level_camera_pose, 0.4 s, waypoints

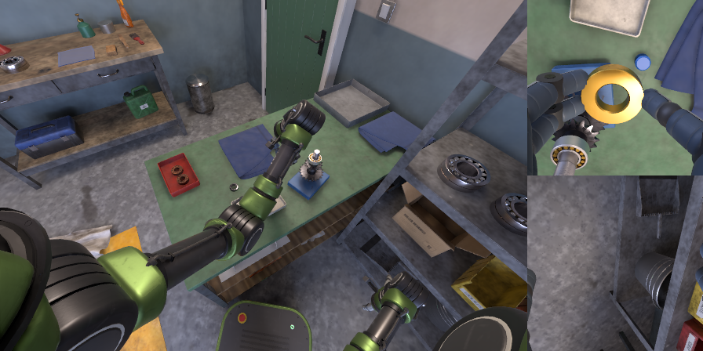R 432 920 119, 32 91 28, 69 -42 58, 126, tips 0 -75 146, 12 74 147, -12 74 147. L 71 604 522, 0 100 0, -62 0 79, 41, tips 0 28 144, 12 -29 146, -12 -30 146. Base. Camera 1642, 0 81 59, 100 0 0
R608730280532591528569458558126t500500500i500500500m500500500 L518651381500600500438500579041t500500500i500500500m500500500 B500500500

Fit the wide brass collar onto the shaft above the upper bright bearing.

L549644389500600500438500579026t500481494i500517496m500516496
